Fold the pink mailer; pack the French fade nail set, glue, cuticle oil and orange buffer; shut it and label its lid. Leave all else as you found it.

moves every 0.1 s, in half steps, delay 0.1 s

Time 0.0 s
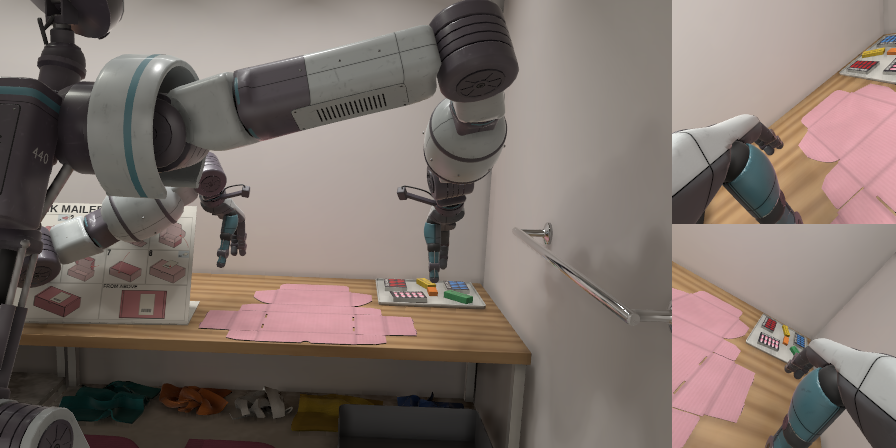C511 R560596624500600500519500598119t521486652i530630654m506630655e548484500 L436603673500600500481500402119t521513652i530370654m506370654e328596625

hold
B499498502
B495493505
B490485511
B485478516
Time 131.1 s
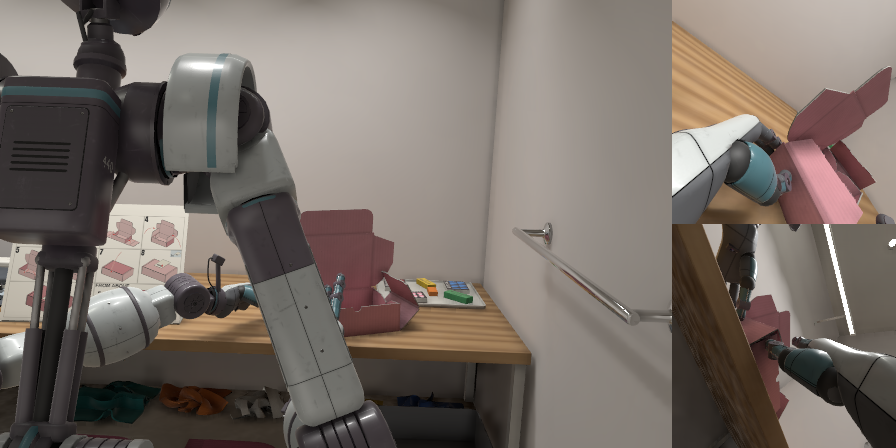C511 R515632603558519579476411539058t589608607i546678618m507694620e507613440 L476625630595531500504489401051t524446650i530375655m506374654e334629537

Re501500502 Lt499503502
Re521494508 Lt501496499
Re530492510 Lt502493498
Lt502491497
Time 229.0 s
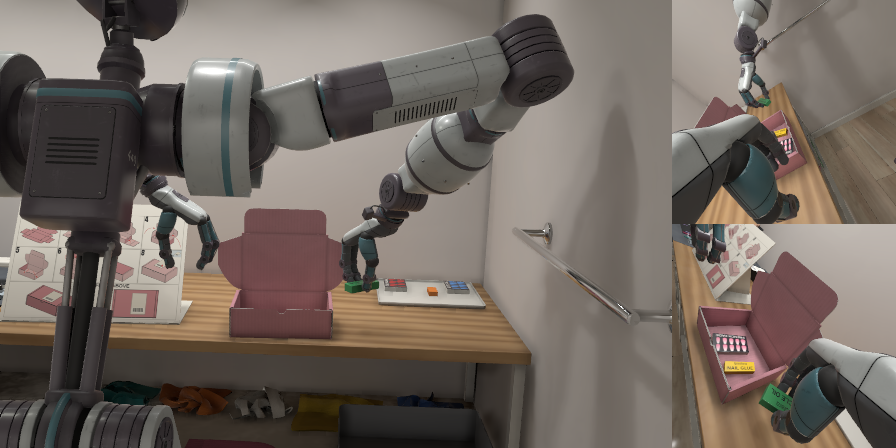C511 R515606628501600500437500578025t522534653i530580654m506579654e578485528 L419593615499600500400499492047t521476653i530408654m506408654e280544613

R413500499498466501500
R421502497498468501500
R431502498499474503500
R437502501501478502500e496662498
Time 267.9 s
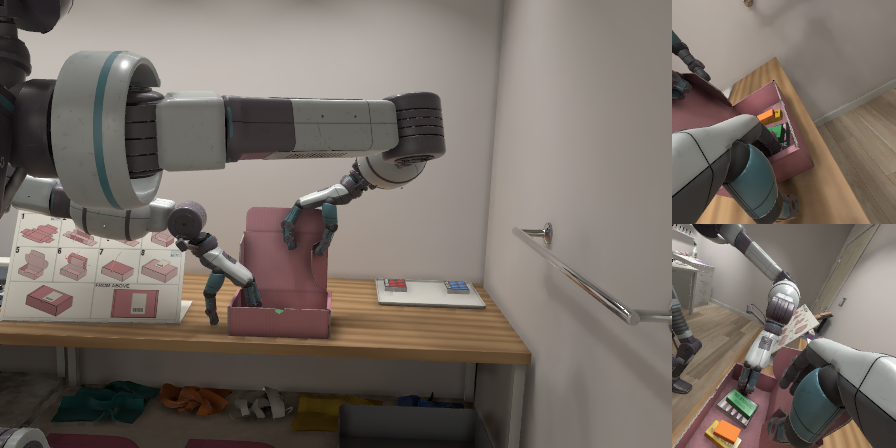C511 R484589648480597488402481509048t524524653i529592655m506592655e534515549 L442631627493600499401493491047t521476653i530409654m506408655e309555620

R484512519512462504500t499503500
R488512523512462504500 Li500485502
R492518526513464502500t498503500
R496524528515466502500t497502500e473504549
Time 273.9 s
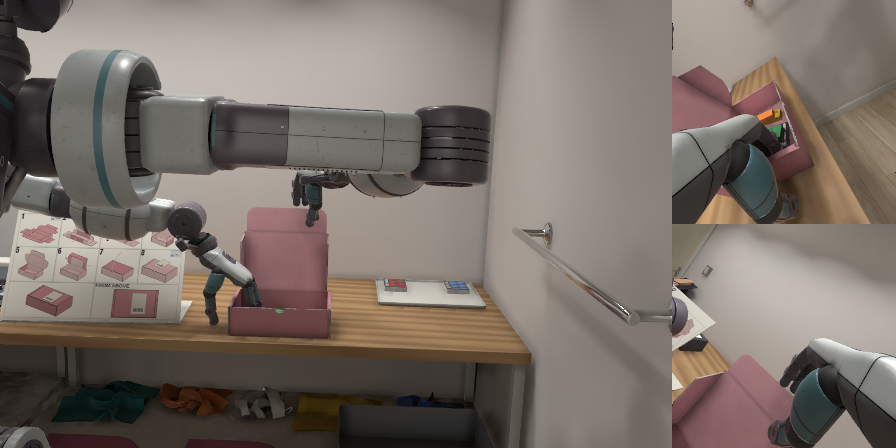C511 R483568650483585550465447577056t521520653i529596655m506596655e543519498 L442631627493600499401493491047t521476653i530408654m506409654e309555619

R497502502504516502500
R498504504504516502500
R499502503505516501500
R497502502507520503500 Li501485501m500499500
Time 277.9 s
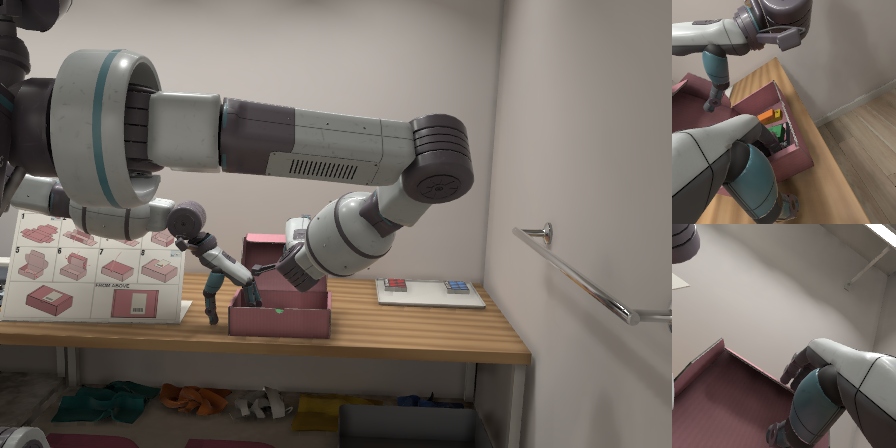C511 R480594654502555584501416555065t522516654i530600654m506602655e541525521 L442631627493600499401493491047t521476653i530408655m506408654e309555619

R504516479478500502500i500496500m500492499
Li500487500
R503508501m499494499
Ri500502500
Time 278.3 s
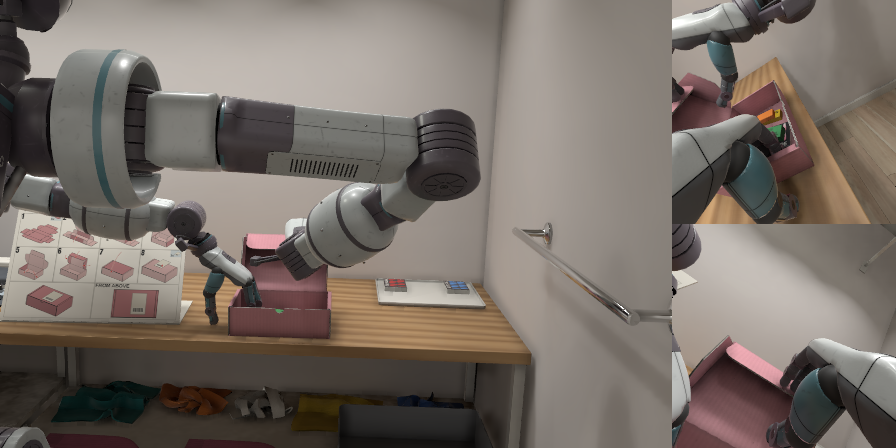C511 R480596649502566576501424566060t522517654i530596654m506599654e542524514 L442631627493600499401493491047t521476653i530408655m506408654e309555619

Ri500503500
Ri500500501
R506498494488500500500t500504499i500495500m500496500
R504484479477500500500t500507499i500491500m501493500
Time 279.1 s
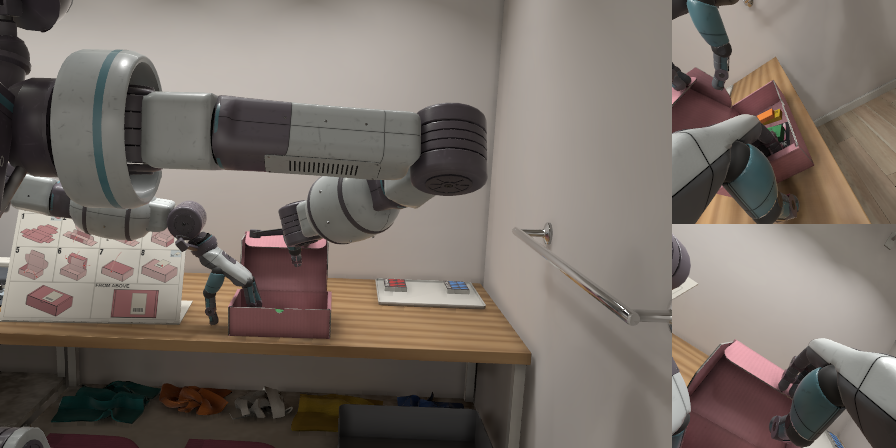C511 R480590641502581559501441581039t522529653i530588655m506587655e543521503 L442631627493600499401492491048t521476653i530408655m506408654e309555619

R502464487466500502500i500498500m500498500
R501464490466498502500t501511498i500492498m500494499
R501462490466498502500t502522494i499485496m500491497 Li500488501
R502456499463500501500t499499500i500501500m500501500
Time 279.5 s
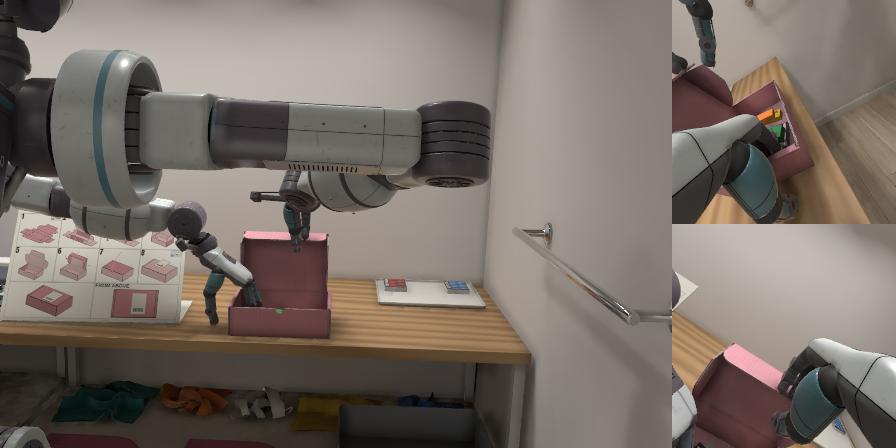C511 R480582637501592538501462592026t522536652i530581654m506583654e543519498 L442631627493600499401493491047t521476653i530408655m506408654e309555619

R501450513462500502500m500504501
R501448537460500503500
R499450557459500502500
R491474578461500500500
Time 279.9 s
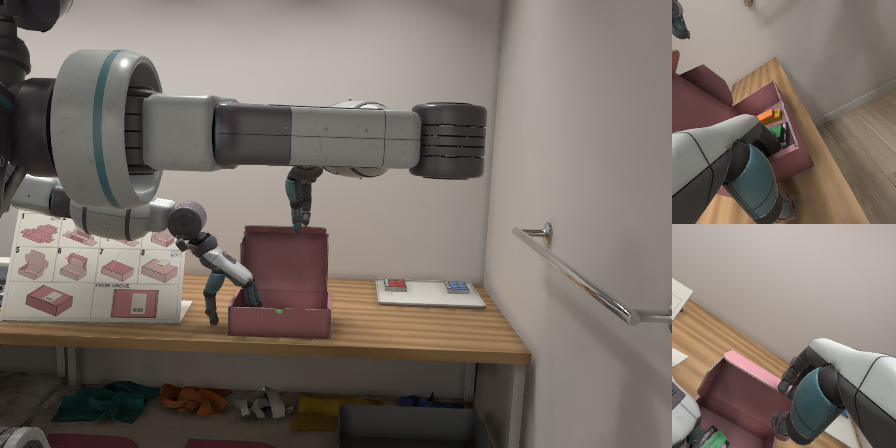C511 R480571639500599512502488599032t521532653i530584654m506584654e543517507 L442631627493600499401492491047t521476653i530408654m506408654e309555619

R482506597463500501500 Li501487502
R480528599468500501500
R483532588474500499500
R490524557485500498500
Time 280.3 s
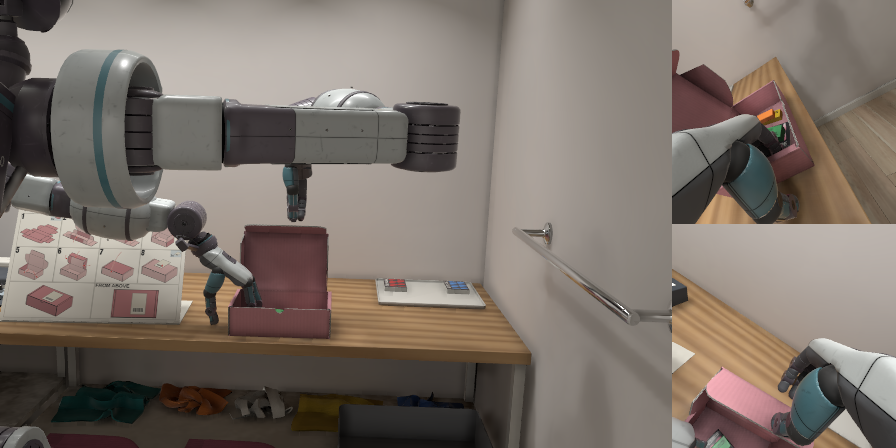C511 R476572657499599487501513599033t521532653i530584654m506584654e538517536 L442631627493600499401493491047t521476653i530409655m506408654e309555619

Li500487501
hold
R504502500
Li500487501
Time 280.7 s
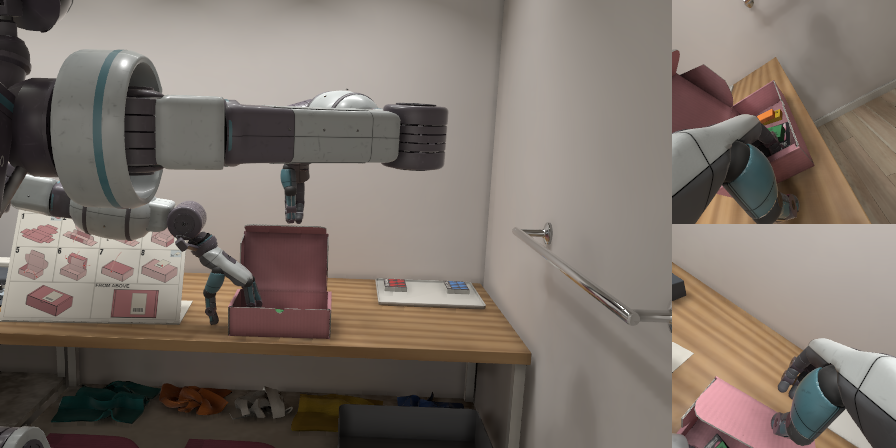C511 R475573661500598482501518598033t521532653i530584654m506584654e535518546 L442631627493600499401493491047t521476653i530408655m506408654e309555619

R501524497
R499548487
R500562477501500502500
R500562477503500501500
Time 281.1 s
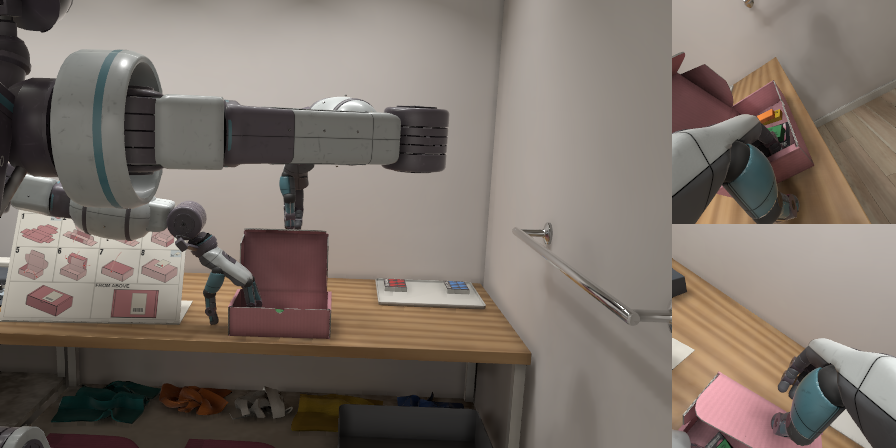C511 R474579659500598482501518598033t520531653i530584654m506584654e536519545 L442631627493600499401493491047t521476653i530408655m506408654e309555619

R501548486t501500500
R500526496
Rt501500501
Rt502500501
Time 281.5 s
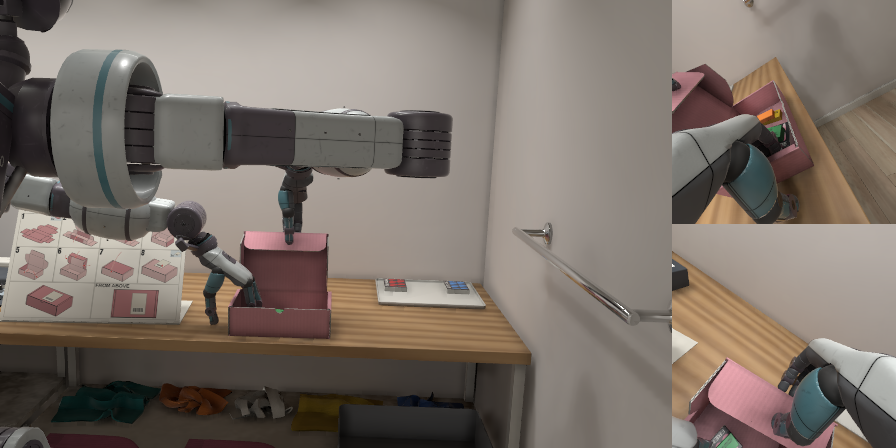C511 R474586656500599483501517599033t520532653i530584654m506584654e537521542 L442631627493600499401493491047t521476653i530408655m506408654e309555619

R504506502 L500522500i501487500
L500498500
L501460497
L503420498i500495500
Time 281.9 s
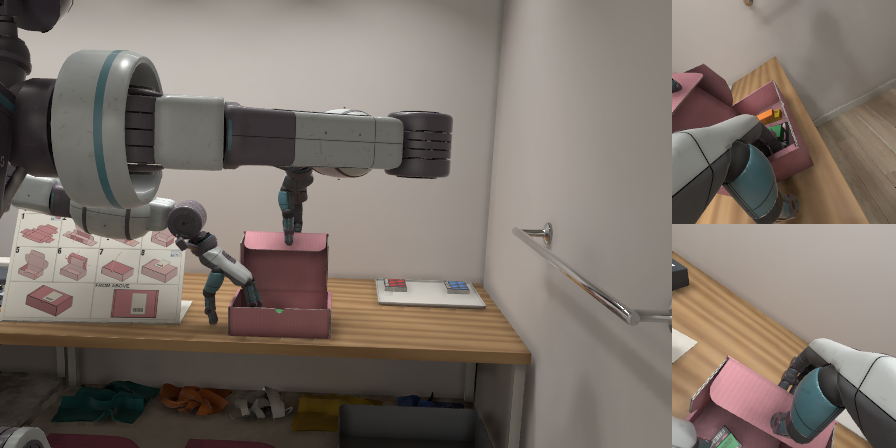C511 R474586656500599483501517599032t522532653i530584654m506584654e537521542 L442630627491600499401491491052t521476653i530398655m506408654e309555619

L501394497i499508500e499436517
L495390496501500502500i499511500e493432516
Rt500499500 L492390498503500501500i500509500e489434513
Rt500499500 L477398500510500501500e473436509
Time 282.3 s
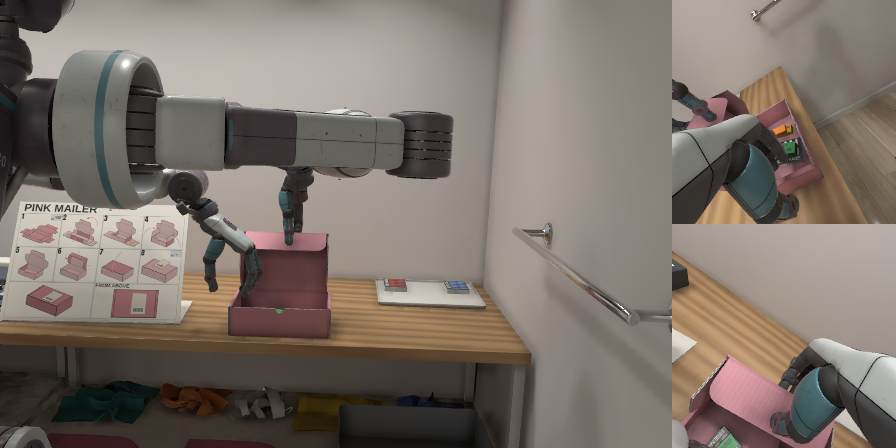C511 R474586656500599483501517599032t522532653i530584654m506584654e537521542 L442608626490600500401490491049t521476653i530405655m506408654e308543623

Rt499499500 L457406503519500500500e455434506
Re500494500 L441412503526500501500e440434501
Rt499500500 L432416504531500500500e434436495
R502500487509502499500 L430418505531500500500e434438491
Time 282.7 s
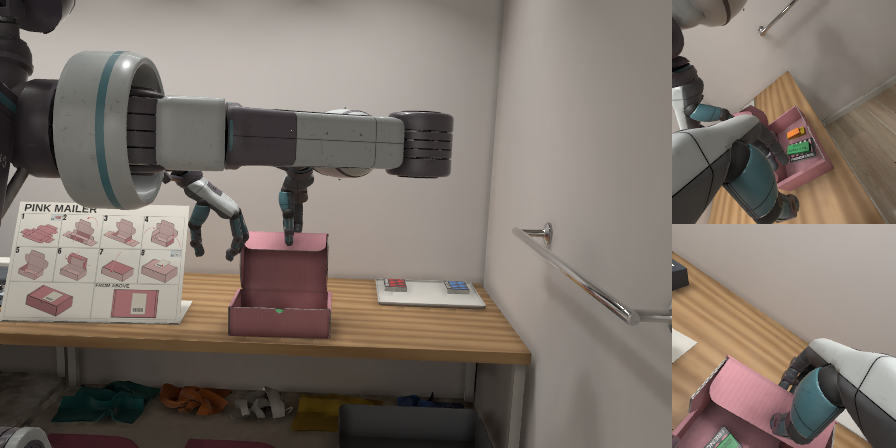C511 R474586656500599483501517599033t522531653i530584654m506584654e537521542 L432588628490598516401492489048t521476653i530407655m506408654e299529624

R501502471516502500500 L432420504531500500500e434440488
R503502454523500500500 L439428504529500501500e442448486
R501502448525500499500t500501500 L450436502524500502500e450456486
R500506446525500499500 L466460502515500502500e469472491
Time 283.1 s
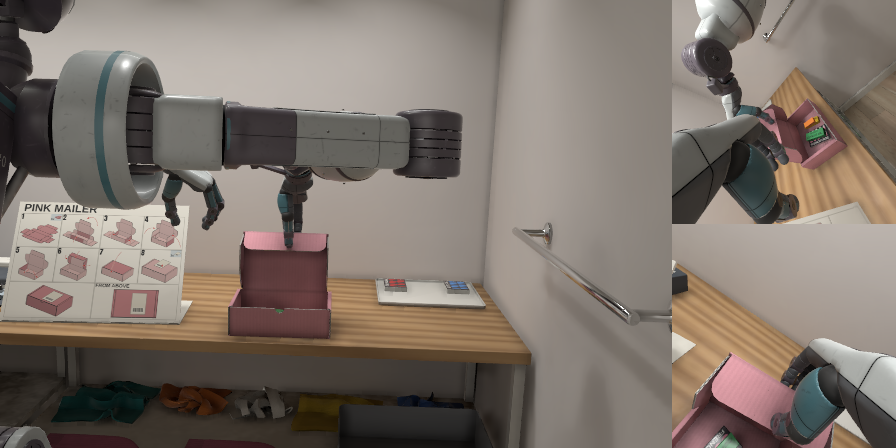C511 R474586650500600496502504600034t521531653i530585654m506585654e539520533 L418571630491592537401495488048t521476653i530407655m506408654e285517621

R499514444523500500500 L487488501505500501500e489490497
R501522443524500502500i500499500m500499500
R501526443524500502500
R499528444523500500500m500498500
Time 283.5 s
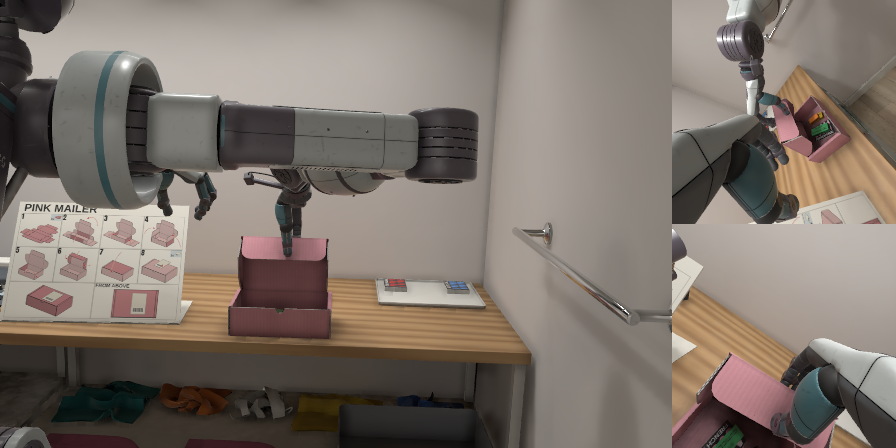C511 R474588640500599513502487599034t521531653i530585654m506585655e542520516 L415567630491591541401496488048t521476653i530407655m506408654e281514620

R499528449521500499500
R498522466514498501500
R499512487t500503499i500498500
hold
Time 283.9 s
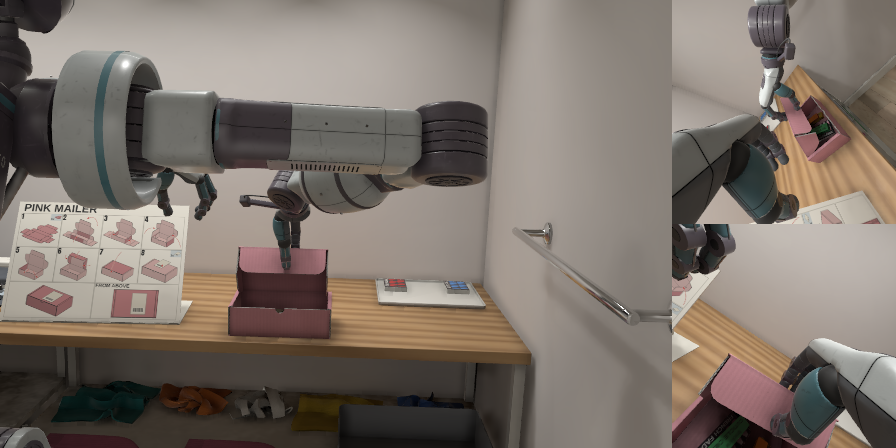C511 R474592631500597526501474597036t521530654i530585655m506586655e543519504 L415567630491591541401496488048t521476653i530407655m506408654e281514620

Rm500497499
R500504500t500504499
Rt500505499i499498500
L499500498
Rt500505500 L498500497
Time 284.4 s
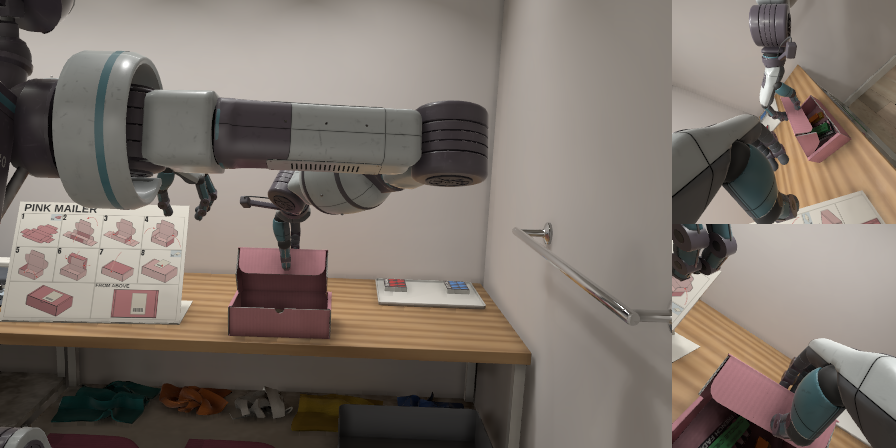C511 R474593631500597526501474597035t521530653i529585655m506585655e543519503 L415567630491591541401496488048t521476653i530407655m506408654e281514620

Ri500498500
Rt501505500
Rt501505499m500497499
Rt501505499
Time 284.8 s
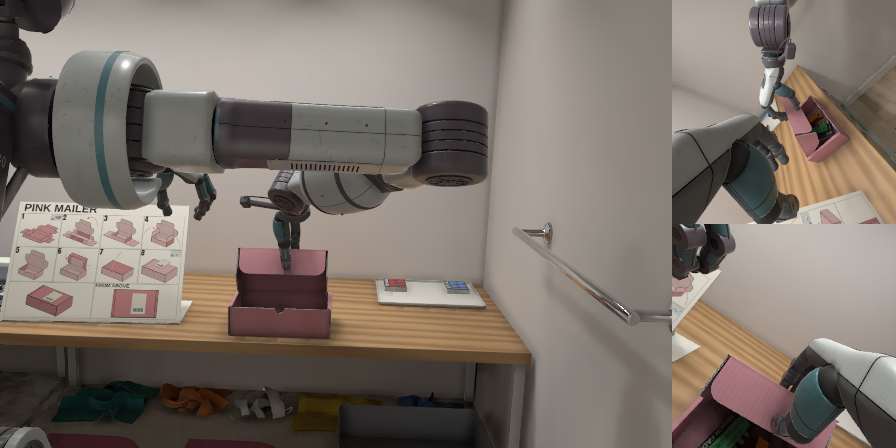C511 R474593631500597526501474597034t521531654i529585655m506585655e543519503 L415567629491591541401496488048t521476653i530407655m506408654e281514620

Ri501498499
Rt501505499 Lt500505501i499494501m500507497
Lt500517502i496482502m500521484
Lt500527501i493470500m502535460
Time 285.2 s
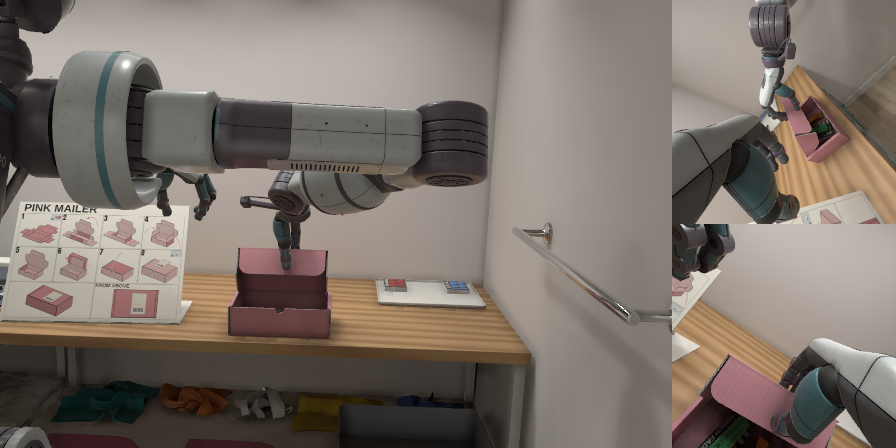C511 R474593632500597526501474597033t521531653i530584655m505585654e543519503 L415567629491591541401496488050t521479654i529403656m506413652e281514620

Rm501497500 Lt501527499i493472497m502528450
Lt501521497i496483496m502513460
Lm501503484
Lm500501493
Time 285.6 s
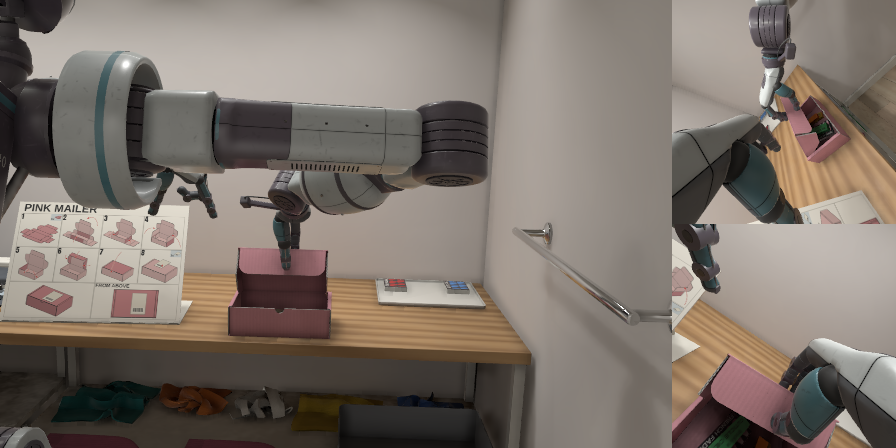C511 R474593631500597526501474597032t522532653i530584655m506584655e543519503 L415567629491591541401496488081t522511653i522372653m508445598e281514620

Lm500500496
R501506497502500499500i499498500 Lt500498500i500501500
R501522483512502500500 Lt499494501i499505501
R501538467521502499500 Lt499492501i499508502
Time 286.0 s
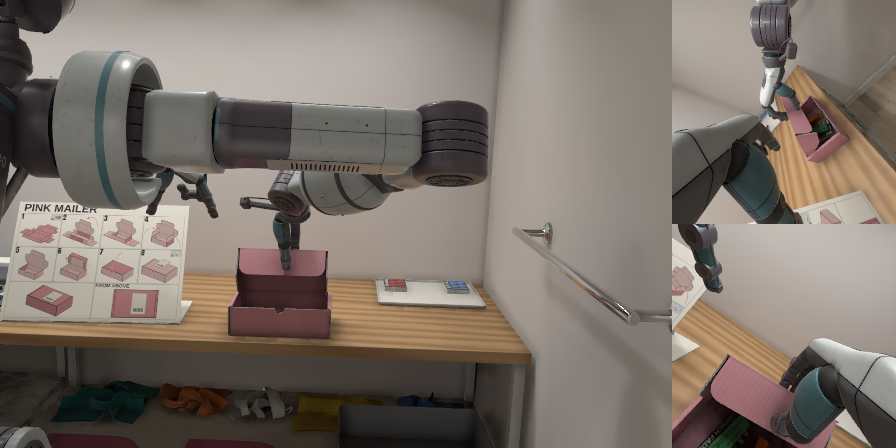C511 R474593631501596528501472596032t522532653i530584655m506584655e543518503 L415567629491591541401496488082t522511652i522372653m508445593e281514620

R501548460525500499500m499498499 Lt500490501i500509501
R500552461528500500500t500504499 Lt500490500i500510500
R500558465528500500500 Lt500489500i500510500
R500560469523500500500 Lt500490500i500510500
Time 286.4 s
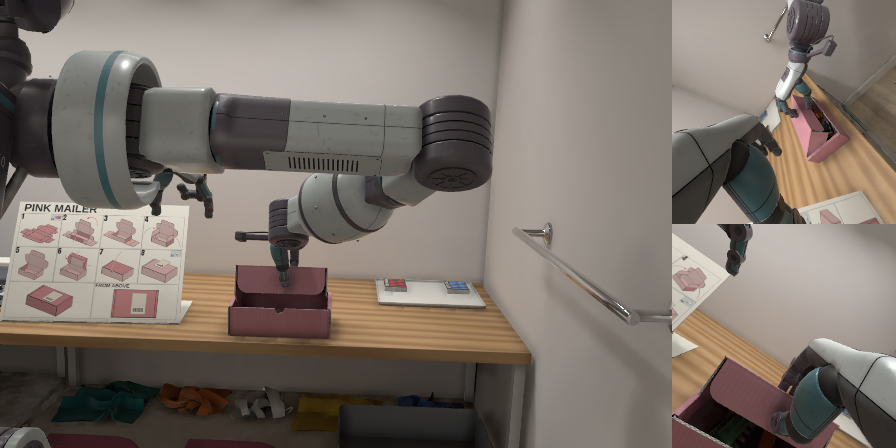C511 R474602624501589545502455589031t522532653i529584655m506584654e543518497 L415567629491591541401496488063t521499653i522385654m508445593e281514620

R501554478514498501500i501499499m500499500 Lt500489500i500510500
R501546486 Lt500489500i500511500
R500528493 Lt500490500i500511500
Lt500491500i500511500
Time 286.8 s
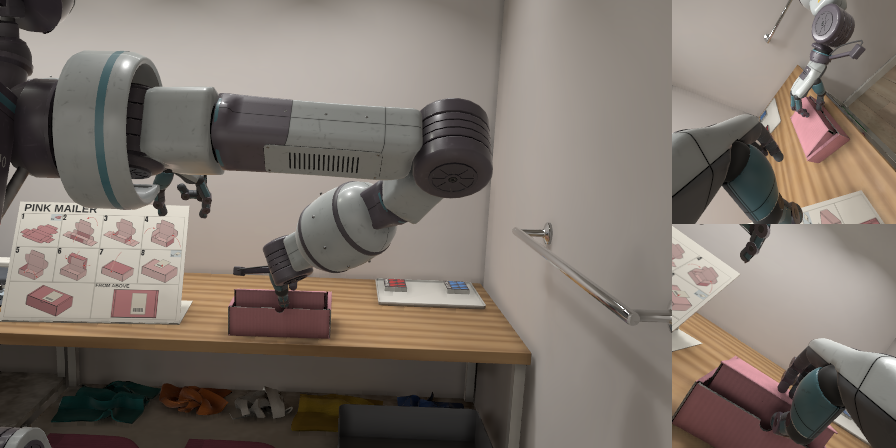C511 R474611620501585553501447585030t522533653i530583654m505584654e543520498 L415567629491591541401496488043t521486653i522398655m508445593e281514620

Rt500502500i500500501 Lt500491500i500510500
Ri500501501 Lt500491500i501510500
Rt500501500 Lt500491500i500505500
Rt499500500m501497500 Lt500497500i501505500
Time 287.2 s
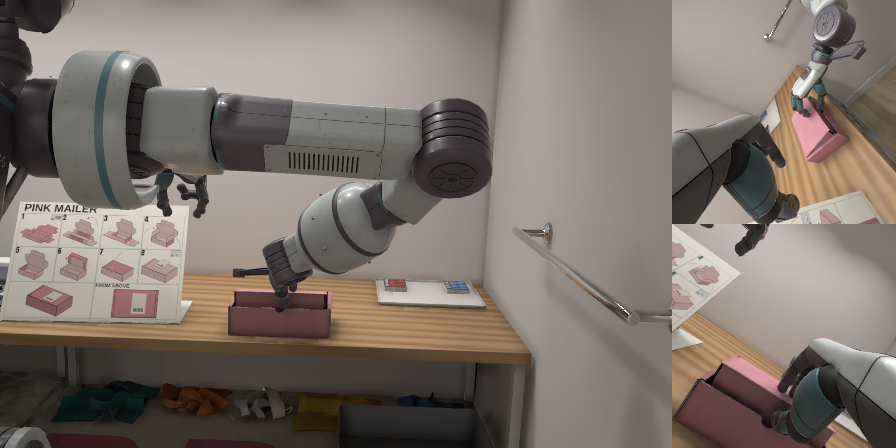C511 R474612619501585553501447585030t522534653i530584655m505585654e543520498 L415567629491591541401496488026t521475653i522411655m508446593e281514620

Rt499499500 Lt500497500
Ri499500500 Lt500498499
Rt499498501i499501500 Lt500500499i499500500
R501506502491500501500t499494501i499505500m500501500 Lt500499500i499501500
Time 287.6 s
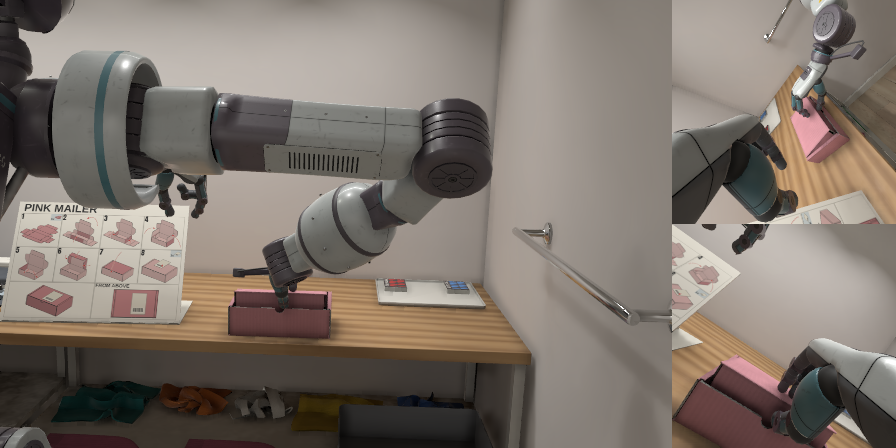C511 R474612619501585553501447585031t522534653i530584655m506585655e543520498 L415567629491591541401496488020t521470653i523414655m508446593e281514620

R501506502479500501500t499491501i500506500m500503500 Lt501489498i501512497m500500498
R500506504471500501500t499490500i501504500m500504499 Lt502477495i504522494m500501496
R499508503463500501500t499489500 Lt500501501i500498501m500500501
R501508502462500502500t499488500m500502500 Li498489503
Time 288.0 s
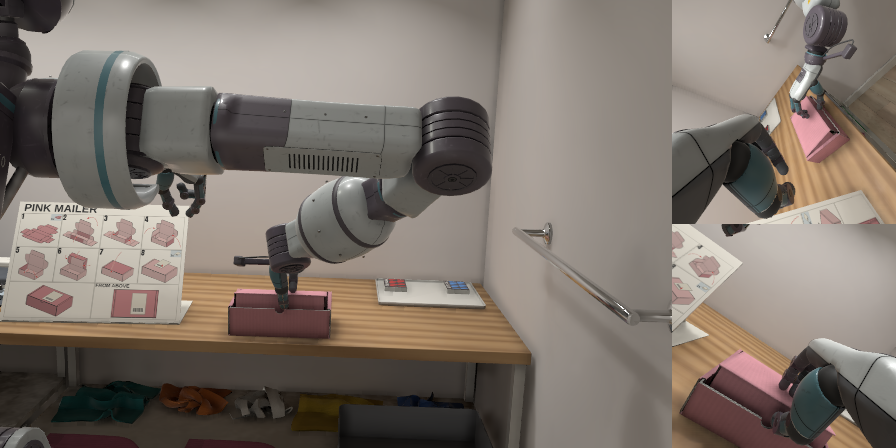C511 R474612619501592540501460592037t521532652i530589655m506588654e543519498 L415567629491591541401496488000t523456650i525429651m508446590e281514620

R500504504462500502500t500495501
R500500504463500501500t501502501
R499502505463500501500t501504500
R499504505463500501500
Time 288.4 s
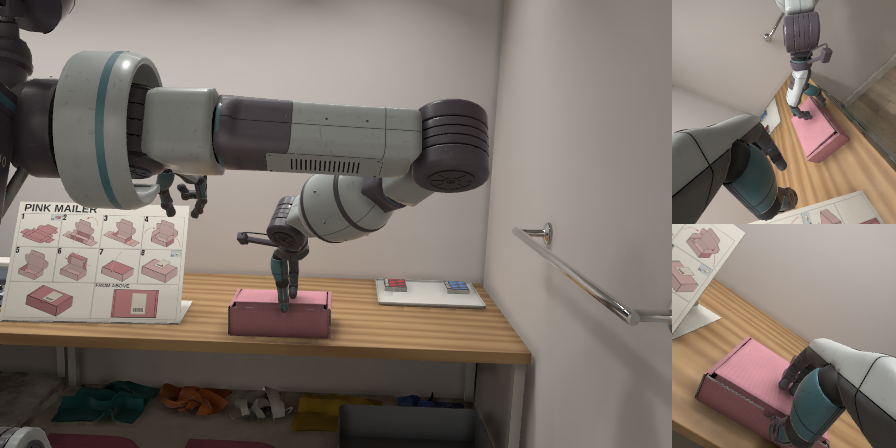C511 R474613619500599514501486599046t521524654i530590655m506590654e543519502 L415567629491591541401495488018t522469654i523415655m508446593e281514620

R499506505463500501500
R499514503469500500500i499499500
R498524501478500499500
R499526498486500499500i499499500 L500500500
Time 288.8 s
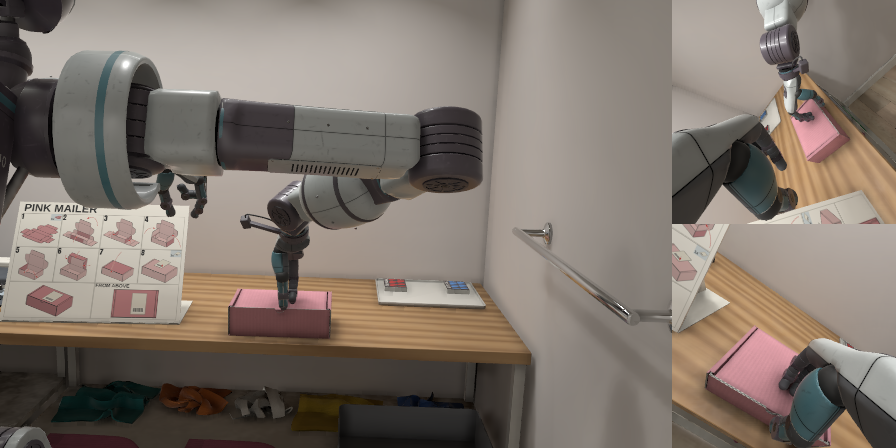C511 R474614619500600492501508600043t521526653i530589654m506590654e543521510 L415567629491591541401495488018t522469654i523415655m508446593e281513620

hold
R502528492
Ri501501501
R502526492i501502501
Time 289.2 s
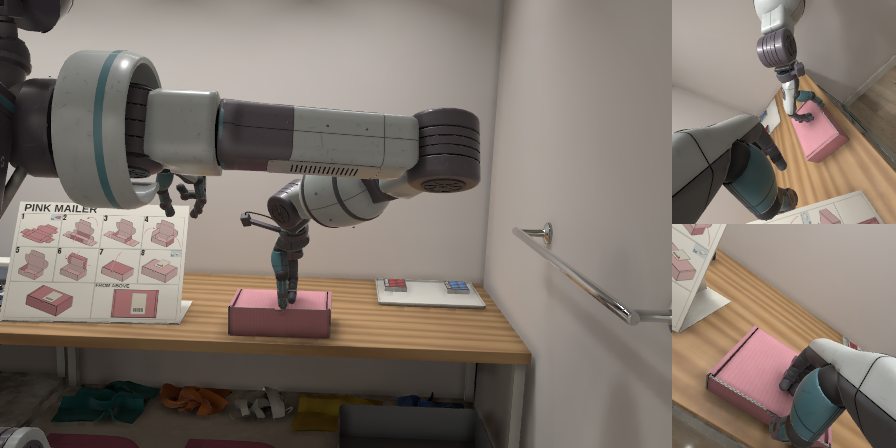C511 R473614620500599490501510599042t521526653i529588654m506590654e543522512 L415567629491591541401496488018t522469654i523415655m508446593e281514620

R502502492t500503500i501498501m500497500 L507490524506502494500
R503470493493498500500t500504500m500496500 L515474552515506486500
R515456505496488500500t500504500i500496500m500496500 L518462576523508479500
R530462515500476500500t500501500i500499500m500500501 L516454584528508476500e472514489
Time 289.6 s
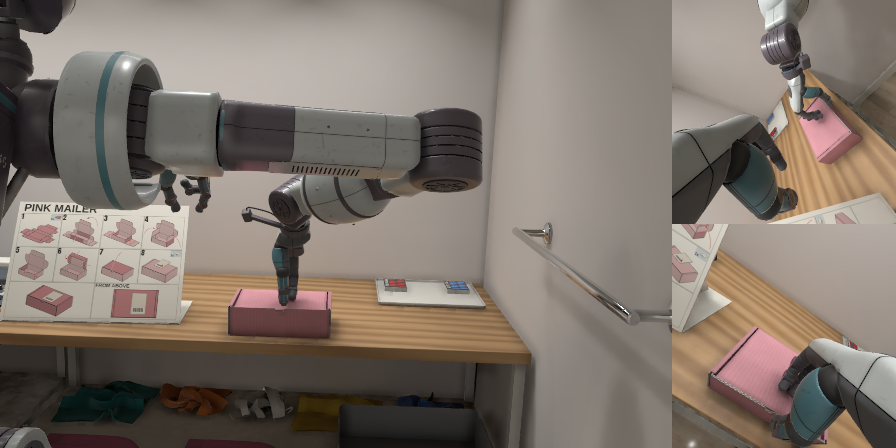C511 R474611619499599488500512599037t522529653i530587655m506587654e543521511 L417564636498588547400503490018t522469654i523415655m508446593e279515620

R542480519501466502500t500510498i500493498m500498499 L511456580529510478500e472516489
R545490520504464502500t500501500i500498500m500498500 L511456575530510480500e475518489
R547498520504464502500t500503500i500498500 L507460573529510482500
R546496521504464502500t501513497i500492498m500494499 L501454574532510483500
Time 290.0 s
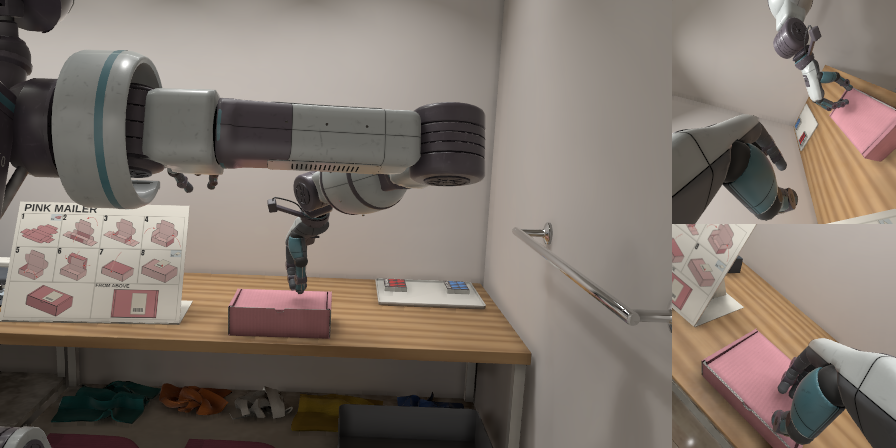C511 R483606623502599490476510597029t522534652i530583654m506584654e543519507 L421554654514576564402519499018t522469654i523415655m508446593e274518618

R543496521504464502500t500499500i500501500m500499500 L496456568533510485500
R543496521504464502500t499495501i500503501 L491458562532510488500
R543496521504464502500 L488456557532512490500
R545496520504464502500t500496501 L486456555533512489500
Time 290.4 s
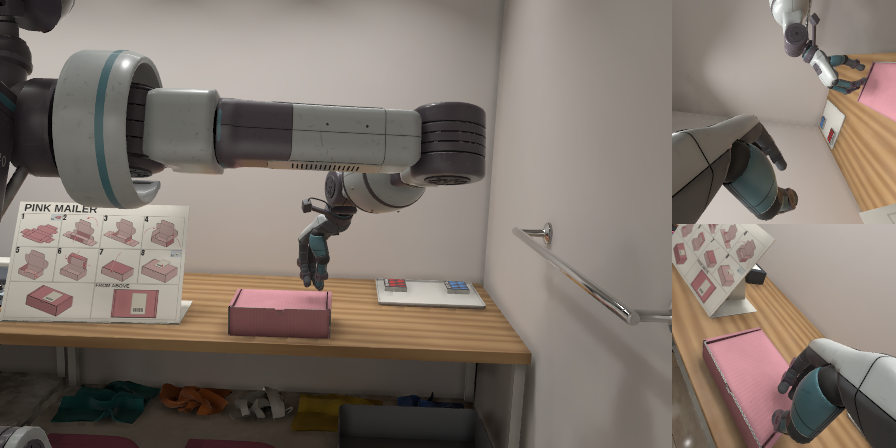C511 R492606627502600493451507587028t521534653i530583654m506583654e543519507 L420543668526558577404527512018t522469654i523415655m508446593e269522615

R545496520504464502500 L484460552533510492500
R543496521504466502500 L482464548532510495500
R543494521504464502500 L478460544535512495500
R543496521504464502500 L474462542535512495500
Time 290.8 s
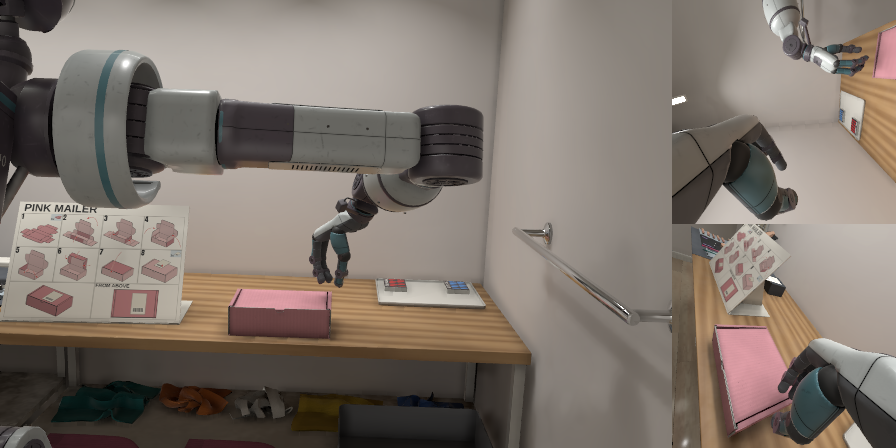C511 R501604632501600497431504572031t521532653i530583655m506583654e543520510 L417533679535537586407527526018t522469654i523415655m508446593e264524613

R545496520503464501500 L473466537534512498500
R543496521503464501500e497506542 L474470534532510499500
R540496520503468501500e495502543 L472472531533510501500
R534496517501474502500 L470476528533512504500
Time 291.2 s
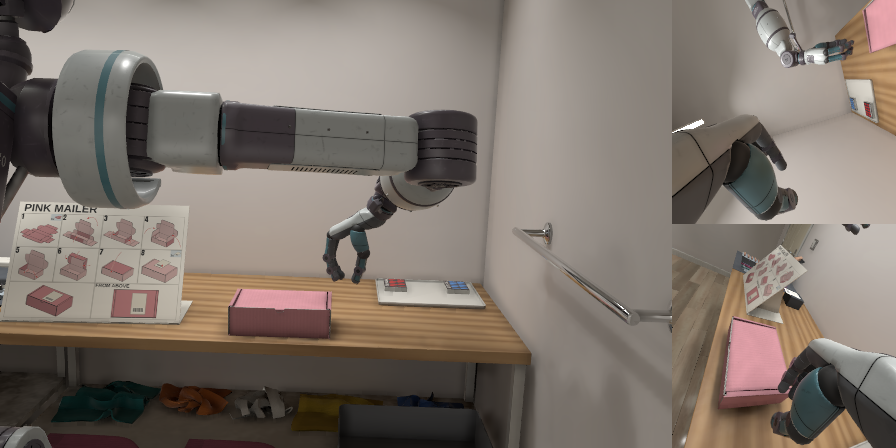C511 R510603636500600500414501551031t521532653i530583655m506583654e542521517 L412525687542515589410520539018t522469654i523415655m508446593e259526610

R522500510501482502500 L467476522534512505500
L466482521532512506500
R500500500 L465486516532512506500
L463488516532512506500
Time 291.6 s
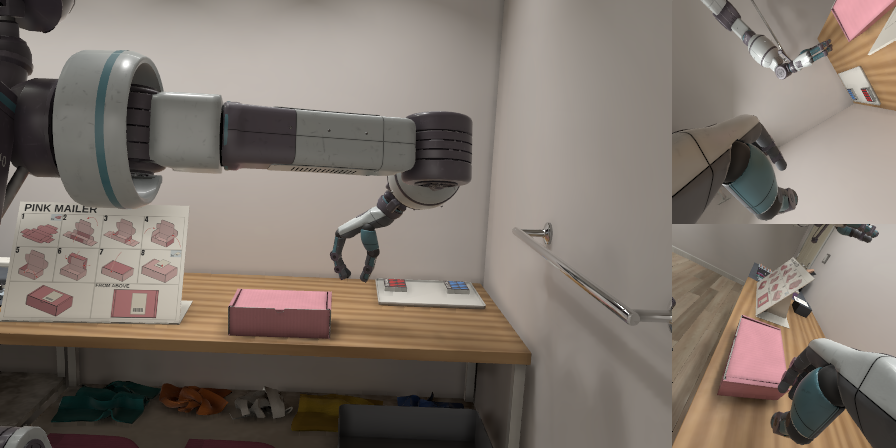C511 R514603638499600501409499542031t521532653i530583655m506583654e541522523 L406520692550496586414506550018t522469654i523415655m508446593e255525608

L462496514530512510500
L463498513528512511500
L461500509529512513500
L459510509530512515500
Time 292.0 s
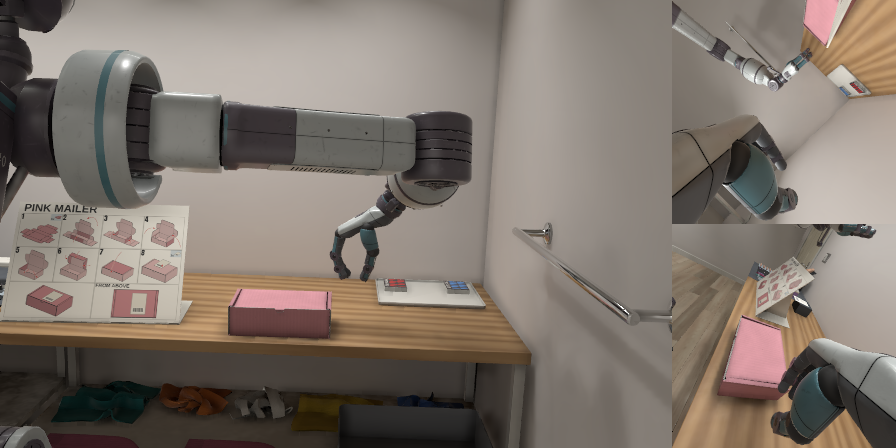C511 R514603638499600501409499542031t521532653i530583655m506583654e541522523 L398518694559481579419488557018t522469654i523415655m508446593e250524605

L457510507530514515500
L456516505525514515500
R500500500 L455520504525512518500
L451524504526512519500
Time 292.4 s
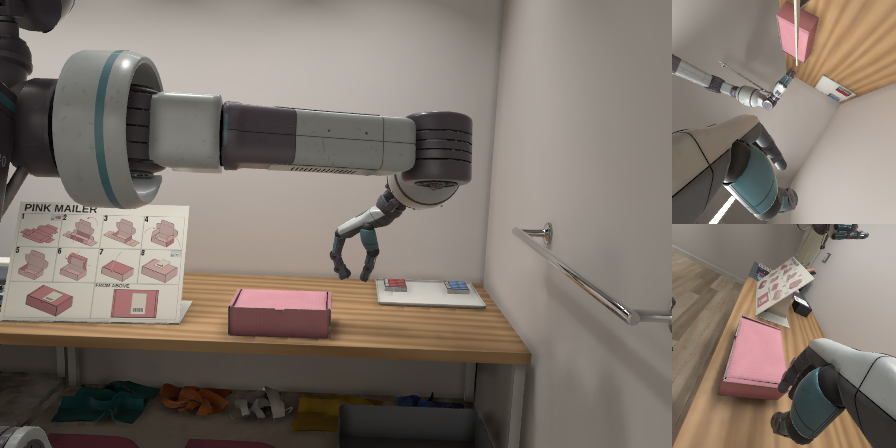C511 R514603638500600500409499542031t521532653i530583655m506583654e541522523 L389520695568473568427467560018t522469654i523415655m508446593e246522602

L447528502524514520500
L447532502521514520500
L444536501521514523500
L439542500522514524500
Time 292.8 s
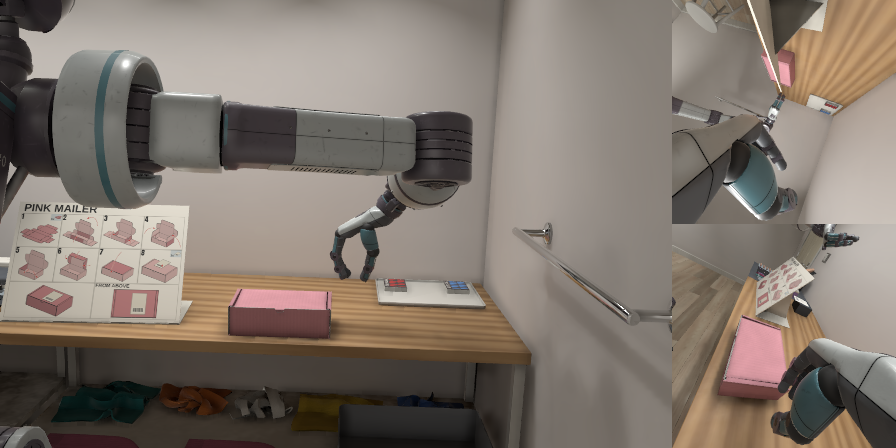C511 R514603638499600501409499542031t521532653i530583655m506583654e541522523 L378527694578472555439447559018t522469654i523415655m508446593e241519599

L436542499519516524500
L436544499516514523500
L432546496516514526500
L424552497515516528500e483476484
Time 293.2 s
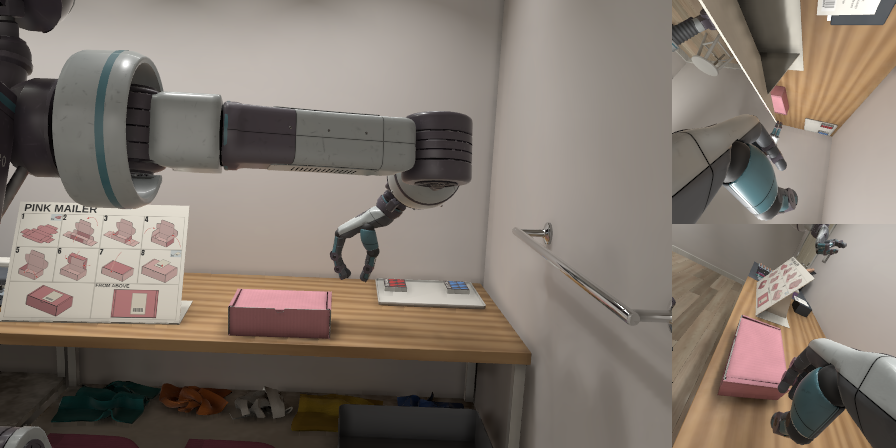C511 R514603638499600500409499542031t521532653i530583655m506583654e541522523 L365536693588479543456429556018t522469654i523415655m508446593e237517595

L415556495513516529500e483476484
L411556493511516530500e483480484
L408558490509516530500e483486484
L408554490506516529500e486484485
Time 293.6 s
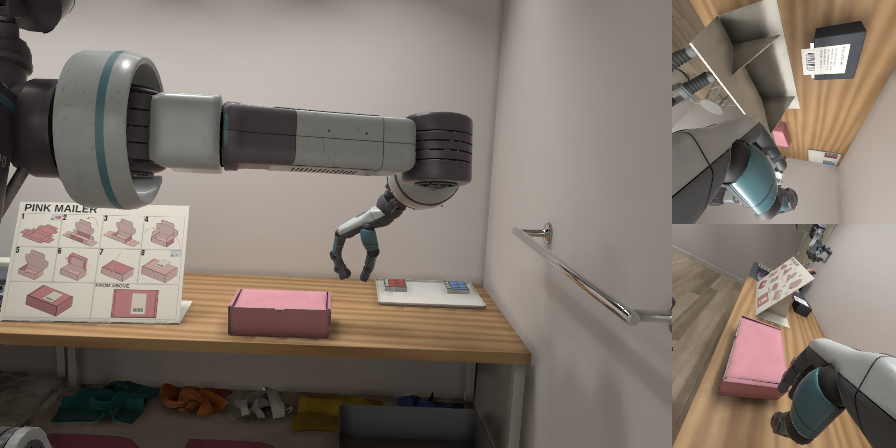C511 R514603638499600500409499542031t521532653i530583655m506583654e541522523 L347549692595495531479417552018t522469654i523415655m508446593e233513591

L418548491505514527500
L429540491505512523500
L455530495502506515500
L483512499500502507500
